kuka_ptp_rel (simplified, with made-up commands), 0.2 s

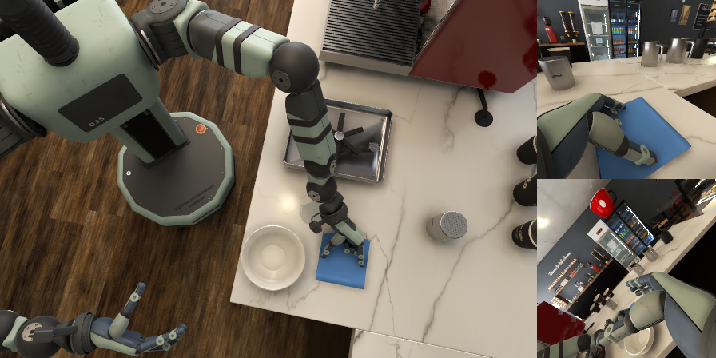R joints 135 42 23 99 -41 -15 37, 556 -88 297, -14 99 5, 97 15 -19, 81, tips 13 -10 103, 18 89 104, 3 90 105, -11 90 102. L joints 114 26 12 85 -6 24 30, 684 269 10, 51 -53 -67, -73 -68 -1, 57, tips 15 8 104, 14 -86 105, 5 -37 62, -8 -34 56. Torso joints 747. Camera 595 103 978, -18 12 -98, 55 83 0

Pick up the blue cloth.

R: PTP_REL {A1 -0.10, A2 -0.03, A3 0.04, A4 -0.12, A5 -0.02, A6 -0.04, A7 0.05}
L: PTP_REL {A1 3.63, A2 2.19, A3 -2.14, A4 8.83, A5 -1.45, A6 4.92, A7 -2.33}
L: GRIP(60.3)
L: SET_index({index_x -0.7, index_y -0.9, index_z -0.2})
